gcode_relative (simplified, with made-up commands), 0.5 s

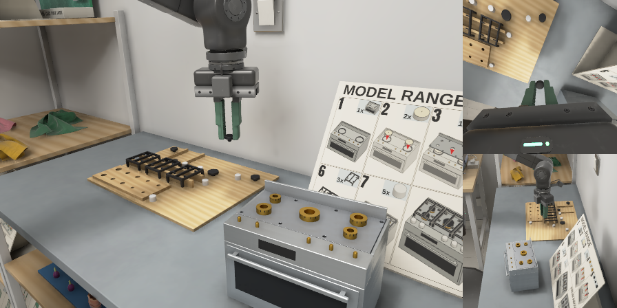R 570 -304 181, 0 0 -100, 30 -95 0, 16. Base. Camera 5 -650 393, 80 49 -36, 51 -86 -4

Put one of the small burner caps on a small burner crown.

G91 G1 X-74.0 Y-92.9 Z-0.6 A-0.1 B0.0 C-16.9 S6.7
